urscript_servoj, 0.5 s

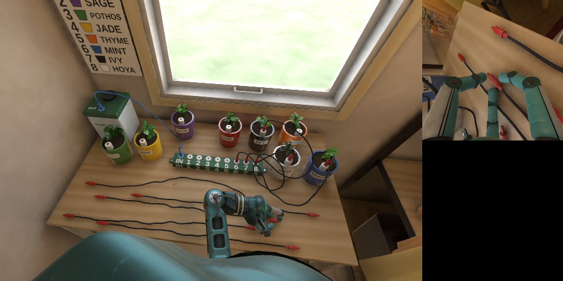R joints -46 -1 92 -84 -100 -89, 406 38 20, 42 -56 -71, -42 58 -70, 27, tips 0 -22 152, 19 11 151, -19 11 151. Torso joints 635. Base. Head 41 52. Camera 86 50 764, 47 41 -78, 66 -75 0
servoj([-0.8049, -0.0239, 1.6045, -1.4729, -1.7400, -1.5602])
rq_move(208)
set_thumb([0.000, -0.022, 0.152])
set_index([0.019, 0.011, 0.151])
set_middle([-0.019, 0.011, 0.151])
set_torso([0.635])
set_base([0.000, 0.000, 0.0000])
set_head([0.7214, 0.9004])

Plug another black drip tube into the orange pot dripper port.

servoj([-0.7941, -0.0161, 1.5918, -1.4631, -1.7380, -1.5633])
rq_move(190)
set_index([0.024, 0.014, 0.154])
set_middle([-0.027, 0.015, 0.155])
set_base([0.000, 0.000, 0.0002])
